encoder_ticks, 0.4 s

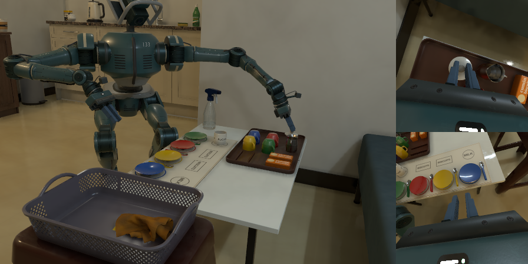R joints 75 59 -86 122 -114 43 18, 467 -116 176, 45 54 -71, 77 -64 0, 17. L joints 92 78 -117 67 74 -47 -123, 457 695 87, 28 41 -87, 83 -56 0, 16. Torso joints 15. Base. Camera 1752 -201 543, -90 30 -31, 30 95 4
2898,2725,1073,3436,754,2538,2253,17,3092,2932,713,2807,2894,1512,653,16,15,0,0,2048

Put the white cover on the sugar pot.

2897,2725,1073,3436,754,2538,2253,17,3178,3053,778,3127,2735,1278,855,10,15,0,0,2048
